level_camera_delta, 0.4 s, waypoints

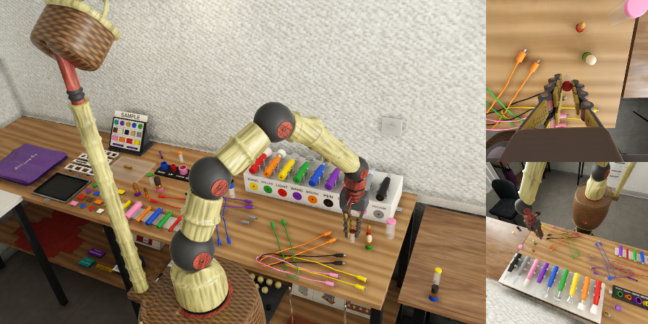R 262 1217 1268, -2 100 0, 89 2 -45, 18. Base. Camera 1319, -6 57 82, 99 11 0

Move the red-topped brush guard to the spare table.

R610500396500500499497 B500500500
